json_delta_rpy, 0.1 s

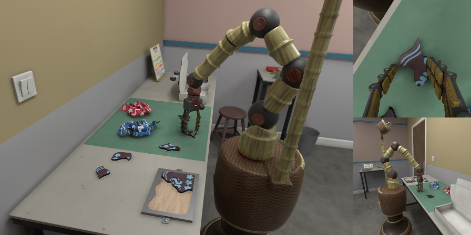R 335 -205 23, 0 0 -100, 81 58 0, 69. Base. Camera 346 977 653, 5 -90 -43, -100 -8 5

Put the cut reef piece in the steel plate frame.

{"arm": {"position": {"x": 0.3, "y": 0.3, "z": 4.1}, "grip": 0.51}}
